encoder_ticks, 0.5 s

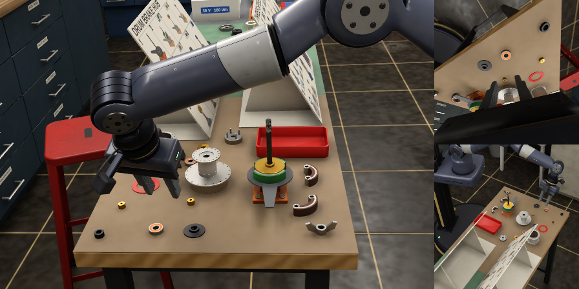R joints 12 68 37 -24 84 -67, 641 -220 80, -22 -37 -90, 86 -52 0, 38. Torso joints 518. Camera 681 545 573, -16 -86 -48, -97 22 -7
2189,2820,2470,1775,3002,1287,38,518

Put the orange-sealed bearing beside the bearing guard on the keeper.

2172,2850,2474,1759,2927,1212,38,518
